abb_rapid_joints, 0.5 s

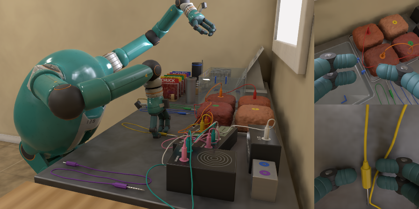R joints 99 66 -54 112 86 -95 -21, 514 -162 1, 13 6 -99, 3 100 6, 22, tips 0 -20 130, 12 18 131, -12 19 130. L joints 145 92 -75 89 -72 75 -83, 598 289 349, 66 -35 -67, -47 -88 0, 22, tips 0 20 130, 12 -19 131, -12 -20 131. Torso joints 353. Base. Camera 803 -980 346, -34 91 -26, 94 34 -1
T_ROB_R: MoveAbsJ [98.6,65.7,-53.6,111.8,85.6,-94.8,-20.5], vmax, fine, tool0;
T_ROB_R: g_MoveTo 21.7;
T_ROB_R: Set_thumb [0.0,-20.2,129.5];
T_ROB_R: Set_index [11.5,18.2,130.5];
T_ROB_R: Set_middle [-11.5,19.1,130.4];
T_ROB_L: MoveAbsJ [144.8,91.9,-74.6,88.7,-71.9,75.2,-83.2], vmax, fine, tool0;
T_ROB_L: g_MoveTo 22.4;
T_ROB_L: Set_thumb [0.0,20.1,129.6];
T_ROB_L: Set_index [11.5,-19.2,130.5];
T_ROB_L: Set_middle [-11.5,-19.6,130.9];
Set_torso [352.5];
Set_base [0.0,0.0,0.0];

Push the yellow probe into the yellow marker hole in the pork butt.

T_ROB_R: MoveAbsJ [98.2,66.5,-53.6,115.8,81.3,-93.4,-17.2], vmax, fine, tool0;
T_ROB_R: g_MoveTo 22.2;
T_ROB_R: Set_thumb [0.0,-20.5,129.2];
T_ROB_R: Set_index [11.5,19.5,131.5];
T_ROB_R: Set_middle [-11.5,19.0,130.4];
T_ROB_L: g_MoveTo 21.9;
T_ROB_L: Set_thumb [0.0,20.6,129.4];
T_ROB_L: Set_index [11.5,-19.9,130.7];
T_ROB_L: Set_middle [-11.5,-19.2,130.3];
Set_base [0.0,-0.2,0.0];
